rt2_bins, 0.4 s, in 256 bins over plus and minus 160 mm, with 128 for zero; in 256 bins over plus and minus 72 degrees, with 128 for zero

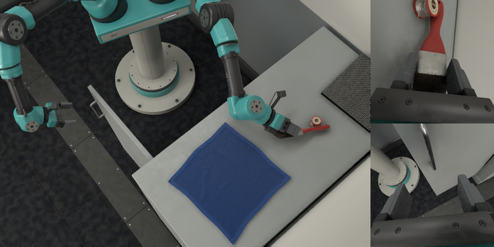R 487 -462 793, 4 84 -55, 100 -4 0, 78. L 961 332 975, 52 69 -50, 63 8 77, 50. Camera 1367 -160 2350, -38 9 -92, 35 93 -6

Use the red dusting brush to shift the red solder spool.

0 128 128 128 128 128 128 43 116 130 128 128 128 136 146
